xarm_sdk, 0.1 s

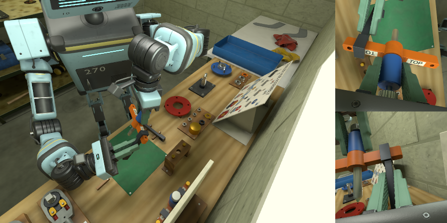R 591 -14 224, 4 97 24, 100 -5 0, 11. L 540 34 286, 0 -11 -99, -100 5 0, 30. Base. Camera 871 -70 701, -57 33 -75, 43 90 7
right.set_servo_cartesian([590.7, -14.0, 223.7, 0.4, -75.9, -93.0])
right.set_gripper_position(82)
left.set_servo_cartesian([539.8, 33.6, 285.7, -179.9, -6.5, -92.6])
left.set_gripper_position(231)
base.move(0.0, 0.0, 0.0)

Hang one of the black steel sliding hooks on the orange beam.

right.set_servo_cartesian([585.6, -13.8, 224.7, 0.5, -75.8, -93.0])
right.set_gripper_position(0)
left.set_servo_cartesian([543.8, 34.3, 287.7, -179.8, -6.7, -92.7])
left.set_gripper_position(1)
